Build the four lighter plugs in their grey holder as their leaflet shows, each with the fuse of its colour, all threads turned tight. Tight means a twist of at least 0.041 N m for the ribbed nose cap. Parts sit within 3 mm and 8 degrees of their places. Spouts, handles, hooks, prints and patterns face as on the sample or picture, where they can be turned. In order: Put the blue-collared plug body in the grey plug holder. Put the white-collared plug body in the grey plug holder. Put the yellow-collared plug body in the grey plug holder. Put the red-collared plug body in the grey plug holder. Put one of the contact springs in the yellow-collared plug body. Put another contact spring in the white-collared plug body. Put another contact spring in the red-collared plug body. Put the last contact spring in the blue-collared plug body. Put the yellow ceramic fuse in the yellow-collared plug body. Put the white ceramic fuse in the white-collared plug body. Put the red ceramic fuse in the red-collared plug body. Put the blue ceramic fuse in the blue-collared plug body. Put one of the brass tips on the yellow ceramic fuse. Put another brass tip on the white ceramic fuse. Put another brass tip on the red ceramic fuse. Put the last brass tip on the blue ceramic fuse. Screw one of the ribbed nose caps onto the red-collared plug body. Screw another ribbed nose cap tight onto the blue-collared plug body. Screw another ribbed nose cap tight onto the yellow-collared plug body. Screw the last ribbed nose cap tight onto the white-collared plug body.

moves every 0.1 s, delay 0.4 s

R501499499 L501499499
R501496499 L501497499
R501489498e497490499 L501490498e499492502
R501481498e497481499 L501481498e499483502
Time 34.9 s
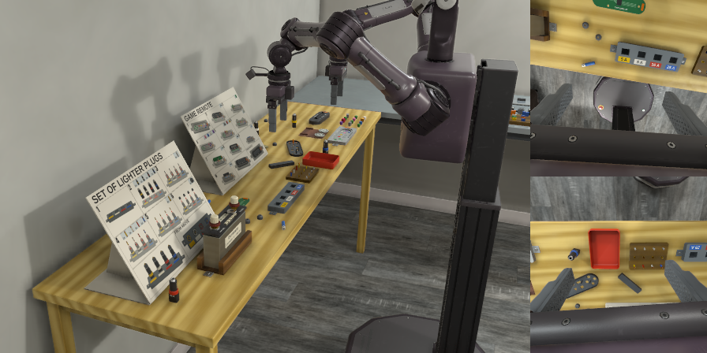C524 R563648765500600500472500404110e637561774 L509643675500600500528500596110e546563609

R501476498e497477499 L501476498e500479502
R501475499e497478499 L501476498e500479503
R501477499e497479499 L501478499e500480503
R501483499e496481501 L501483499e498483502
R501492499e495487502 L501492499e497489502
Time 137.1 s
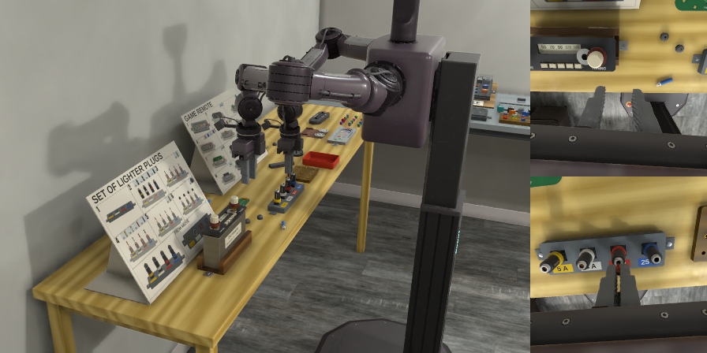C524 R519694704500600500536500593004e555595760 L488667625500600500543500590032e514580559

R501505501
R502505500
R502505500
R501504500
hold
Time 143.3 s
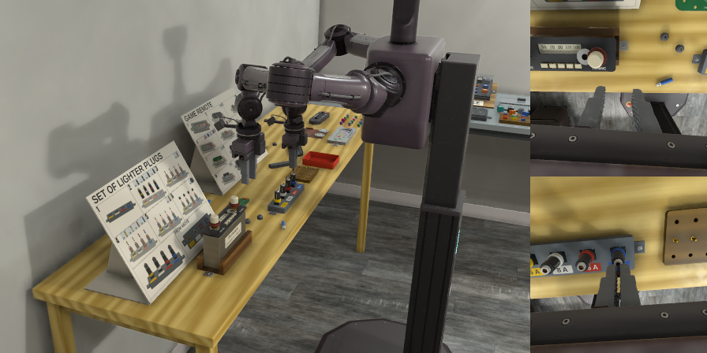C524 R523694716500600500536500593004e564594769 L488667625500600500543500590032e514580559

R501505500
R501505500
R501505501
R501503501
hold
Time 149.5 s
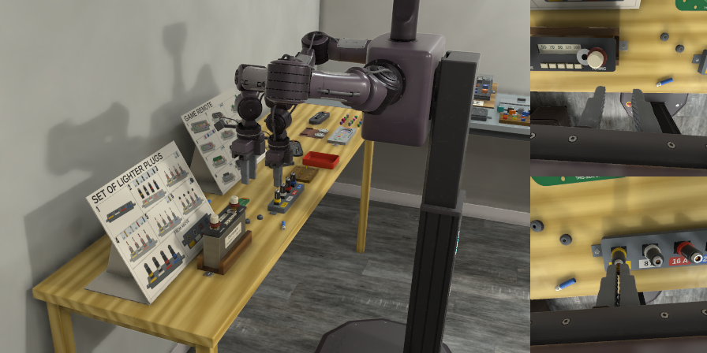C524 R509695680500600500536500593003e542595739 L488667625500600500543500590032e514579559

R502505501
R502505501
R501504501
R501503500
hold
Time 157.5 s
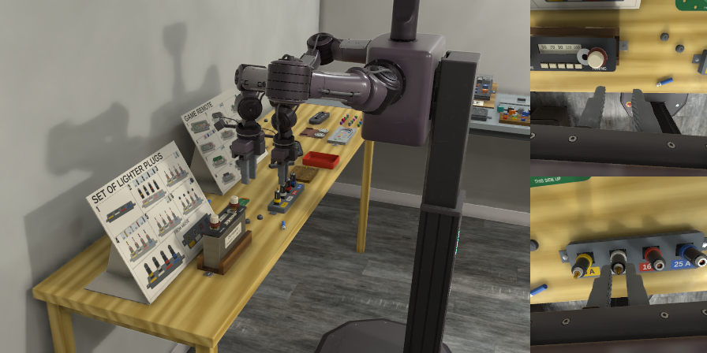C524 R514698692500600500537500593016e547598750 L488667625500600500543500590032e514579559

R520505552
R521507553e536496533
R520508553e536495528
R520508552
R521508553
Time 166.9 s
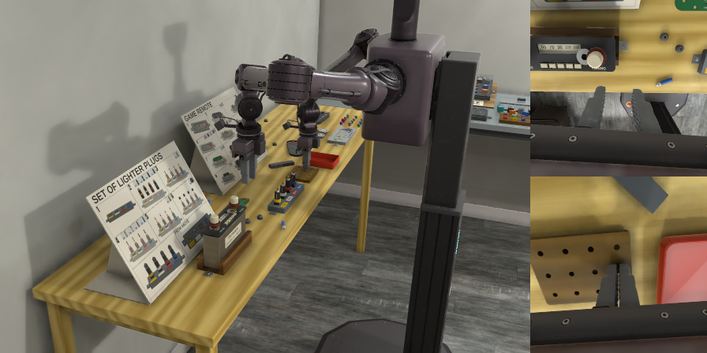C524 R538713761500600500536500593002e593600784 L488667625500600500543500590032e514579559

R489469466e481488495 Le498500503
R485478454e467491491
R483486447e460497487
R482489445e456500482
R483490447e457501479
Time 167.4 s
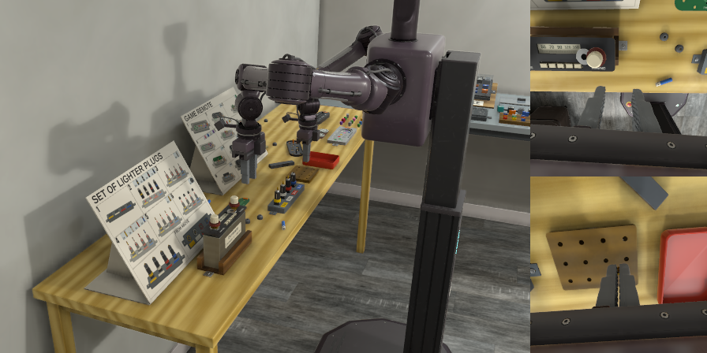C524 R536703757499600500536500593002e595596784 L488667625500600500543500590032e514579559

R484491451e460500477 Le499499501
R488496461
R493504476
R498507489
R500503497
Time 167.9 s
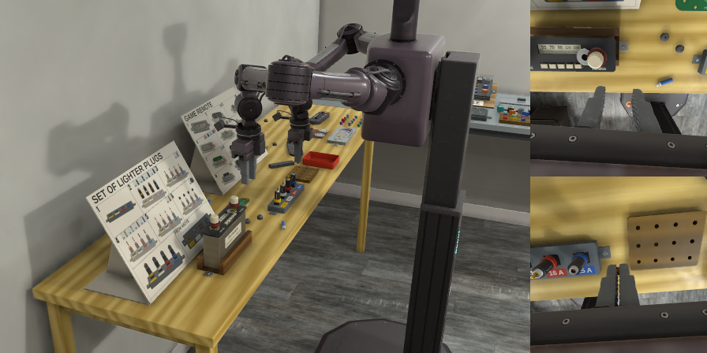C524 R527695728500600500536500593002e574594776 L488668625500600500543500590032e514580559

hold
hold
hold
hold
hold
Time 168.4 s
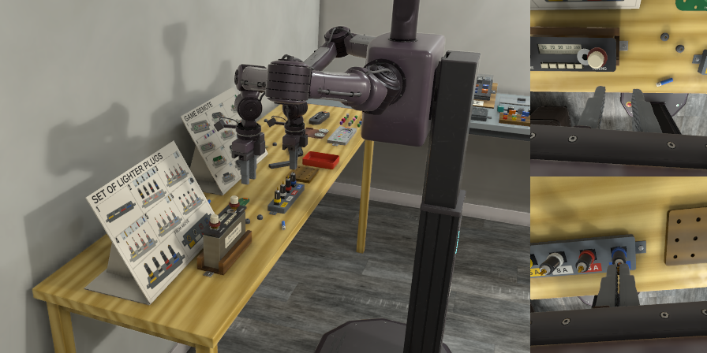C524 R523695716500600500536500593002e564595769 L488667625500600500543500590032e514579559

R501500501
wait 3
R502500500
R502502500
R501504500
R501504501
R501504501
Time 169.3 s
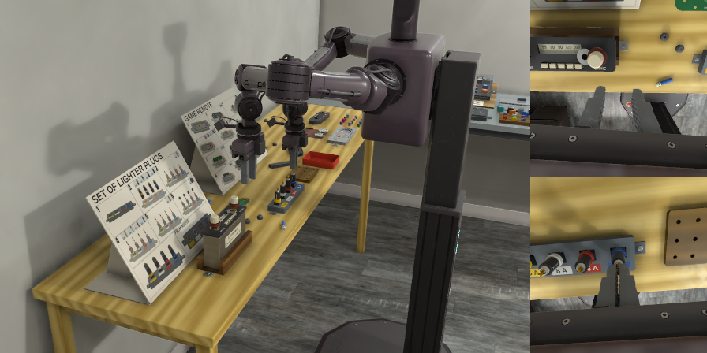C524 R523695716500600500536500593002e564595769 L488667625500600500543500590032e514579559

R501504500
R501503500
hold
hold
hold
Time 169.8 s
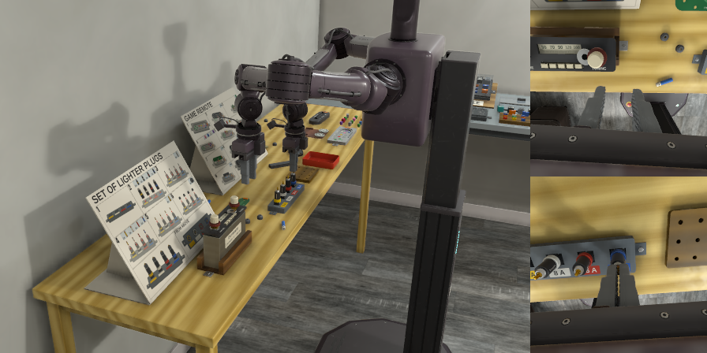C524 R523698716500600500536500593002e564597769 L488667625500600500543500590032e514579559

R501499500500500500514
hold
hold
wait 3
R502497501500503500500
R502492501500508500500
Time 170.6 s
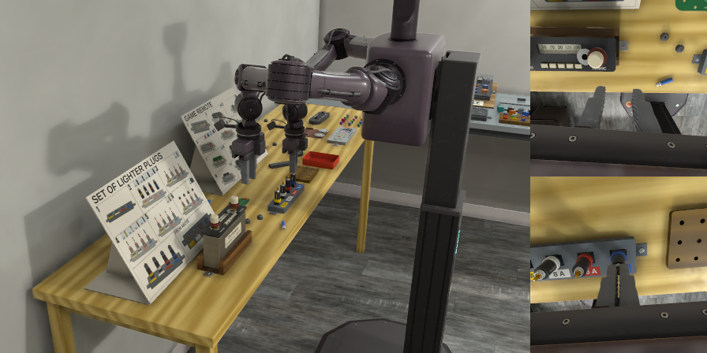C524 R523698716500600500536500593010e564597769 L488667625500600500543500590032e514579559

R501490500500518500500
R501491500500532500500
R501493500500541500500
R501494500500543500500e500502500
R501494500500537500500e498493499
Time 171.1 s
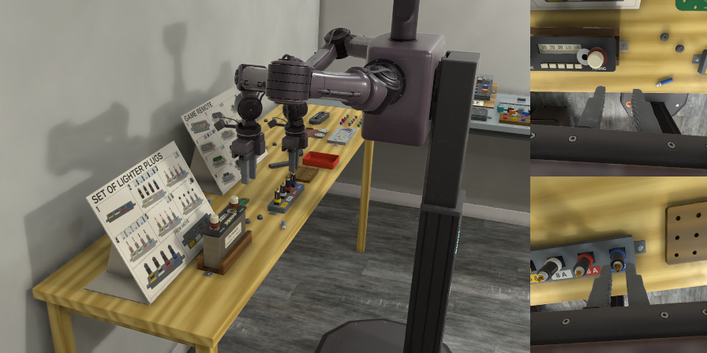C524 R523696716500600500545500589016e564597769 L488667625500600500543500590032e514579559

R501495500500527500500e497492499
R501497500500516500500e498496499
hold
R502500501500501500500
hold
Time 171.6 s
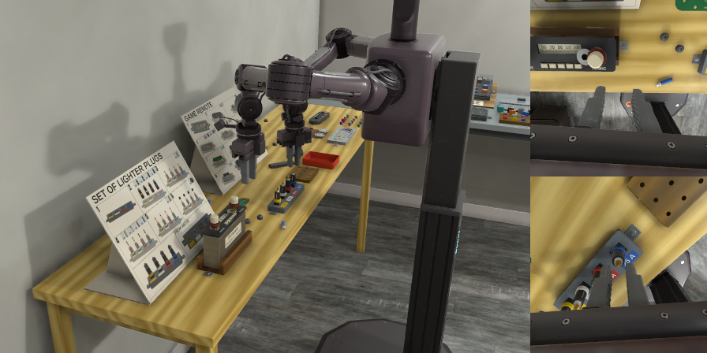C524 R523693716500600500592500539016e565597770 L488667625500600500543500590032e514579559

hold
R501499500 B501498500
B502493500
B504486500
B506478500
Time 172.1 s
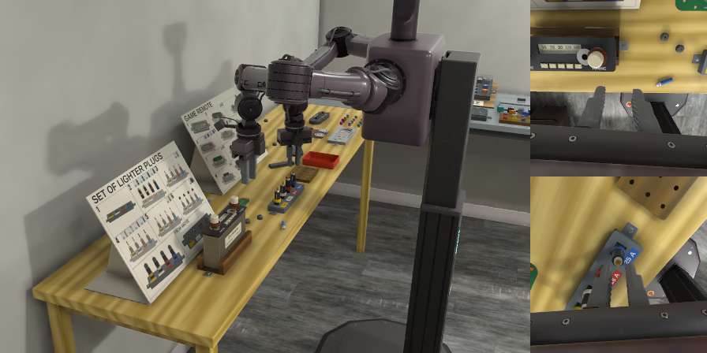C524 R523693716500600500595500530016e565596770 L488667625500600500543500590032e514579559

B508470500
B510464499
B512458499
B514453500
B516448500
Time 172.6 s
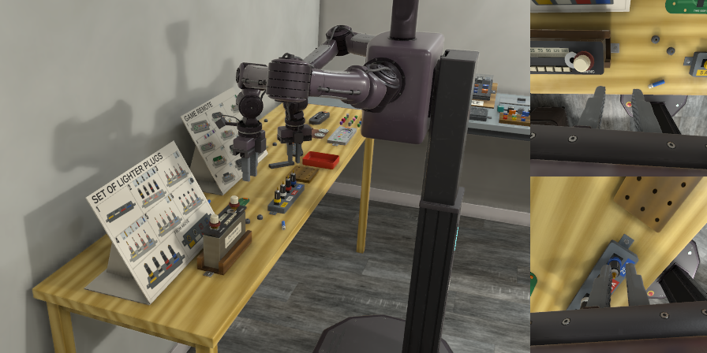C524 R524692723500600500595500530016e566596776 L489667632500600500543500590032e514579565

B517443500
B517440500
B518437499
B518435499
B519434500
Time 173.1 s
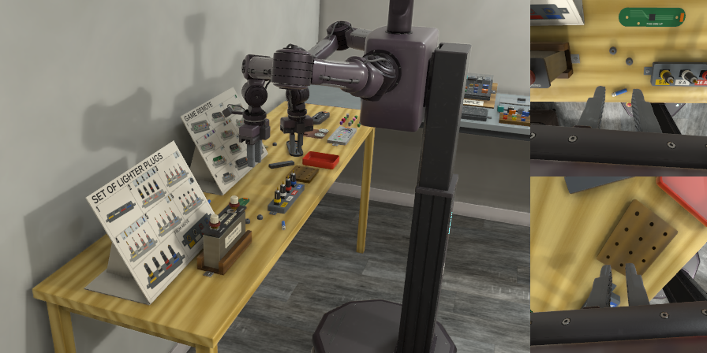C524 R527692751500600500595500530016e569596801 L491667659500600500543500590032e517579591

B519433500
B519434499
B518435499
B518438500
B517440500
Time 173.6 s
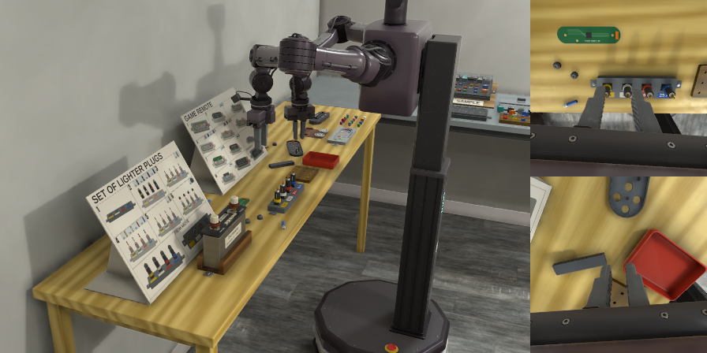C524 R531692788500600500595500530016e573596838 L496667697500600500543500590032e521579627

B516444500
B515449500
B513454499
B512459499
B510466500
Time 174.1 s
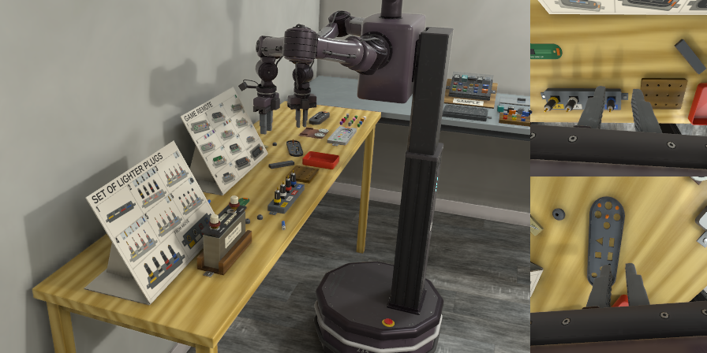C524 R535692825500600500596500530016e577596875 L499667734500600500543500590032e525579665

B508473500
B506480500
B504487500
B502494500
hold
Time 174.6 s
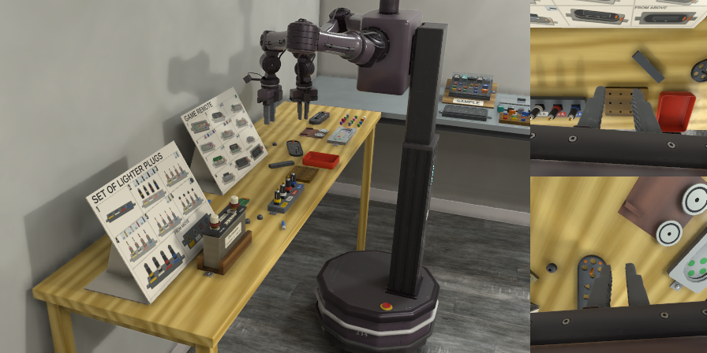C524 R538693850500600500596500529016e580596901 L502667759500600499543501590032e527579690

hold
hold
hold
hold
R498501506498508500500 L502503510500503500500
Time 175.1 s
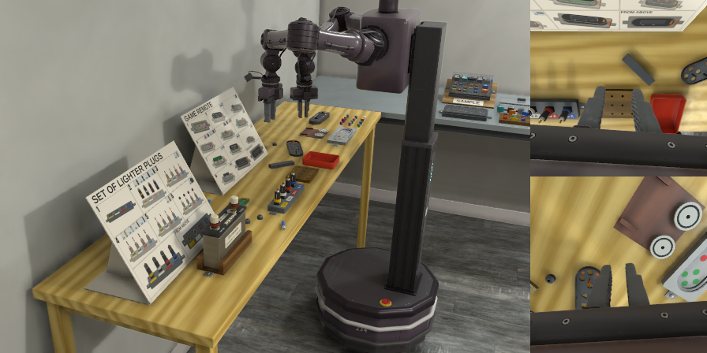C524 R538692854500600500596500529016e580596908 L502667763500600500544500590032e528579697

R494501511497518500500 L503509519500507500500
R488502519495529500500 L504515531500512500500
R483504526493538500500 L505520542500516500500
R481505529492544502500 L506524548500518500500e475500550
R479505530492546503500 L506525550500519501500e478503554
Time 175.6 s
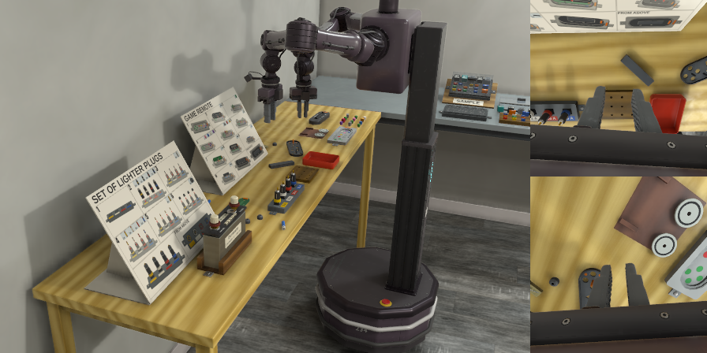C524 R537693855500600498598500521016e581596908 L502669765500600500547500589032e527579698

R479504530493546505500 L507525551501520501500e482508556
R479504531494546506500 L507525550501520500500e487510557
R478504531495546507500 L506524550501519500500
R477504532496546508500e510508503 L505525550501519500500
R477503534497546508500 L505525549500519500500
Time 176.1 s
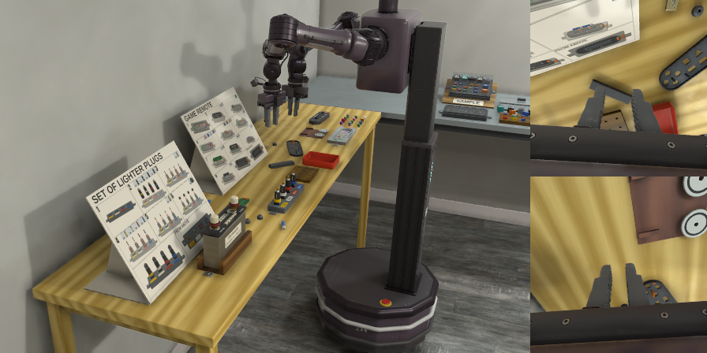C524 R526695870492599487584500445016e591601914 L504681790500600499573501569032e514579722

R476504536499546508500 L505526548500519501500
R474505542500542508500 L505529543501518501500
R470507547501536507516 L504531533501516500500
R471512545501523504500 L502526518501511500500e509516527
R475517538501509502500 L500519505
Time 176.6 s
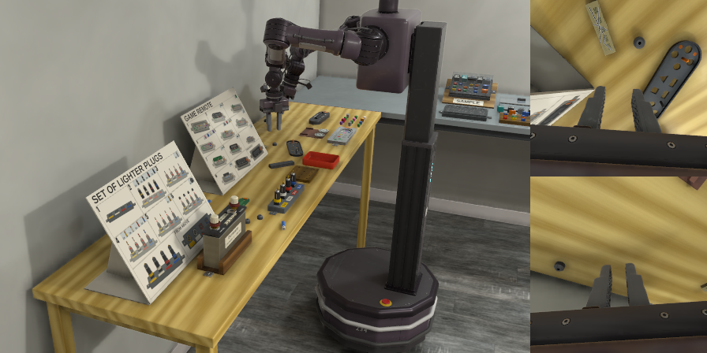C524 R513698889469595497510500400016e599606917 L506696819500600499593500537032e510586753

R485519522501502501500 L500510499501501501500
R495519507e486507491
R500511500 L501499497500500500500
hold
R501499498
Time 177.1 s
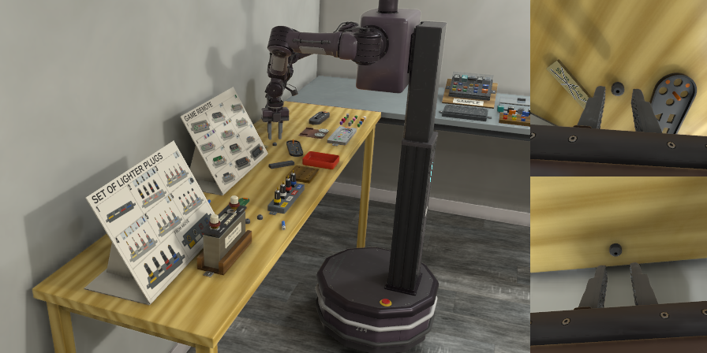C524 R497706913464592513464499407032e593612913 L507710832500600500599500517032e514596771

hold
hold
hold
R501498497
R500498496 L500499498
hold
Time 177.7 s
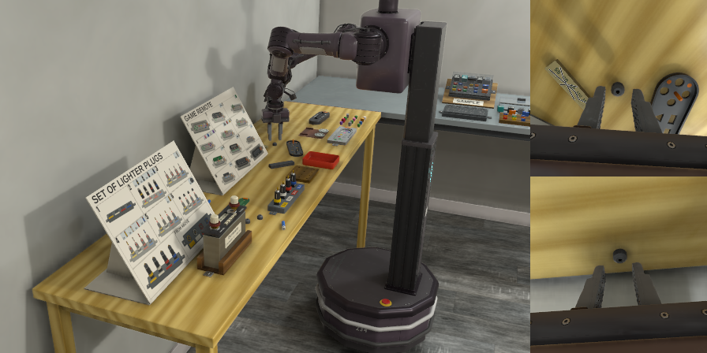C524 R496710913464592513464500407032e590614911 L508711832500600500599500517032e514596771

L500499498
hold
hold
R501505498501501500500
R501511498
R501512499
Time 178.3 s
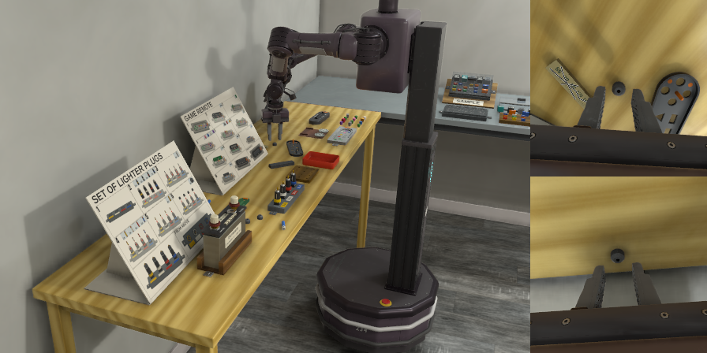C524 R496710912464592513464500407032e590614911 L507710831500600500599500517032e514596771

R502510499
hold
R501500499
hold
R501499499500500500482
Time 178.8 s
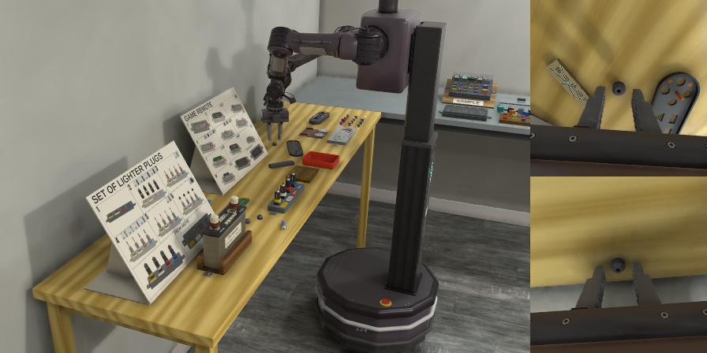C524 R496714912464592514464500407032e589616910 L507710831500600500599500517032e514596771

hold
hold
hold
hold
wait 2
R501499499500500500496
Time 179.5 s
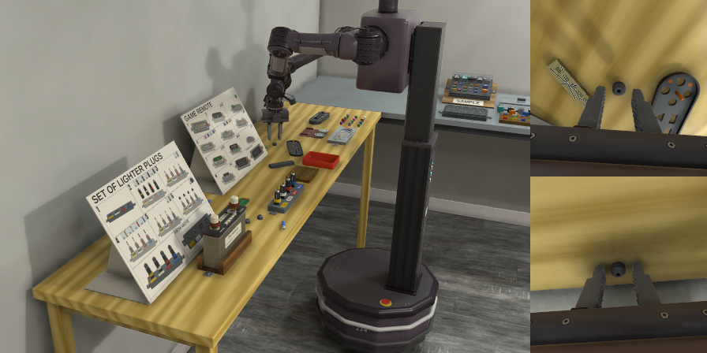C524 R496715912464592514464500407031e589617910 L507710831500600500599500517032e514596771

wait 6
R504492498
R509487496
R521489491
R531496486
R528503487
R520507490
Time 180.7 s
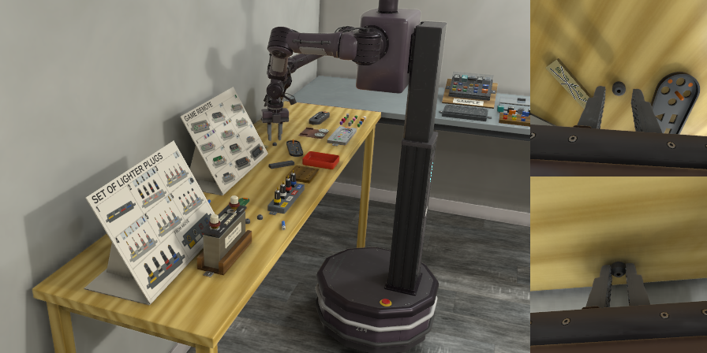C524 R497714912464592514464500407017e590616910 L507711831500600500599500517032e514596771

R509507494
R502506498500500500515e495501498
hold
R501500499
hold
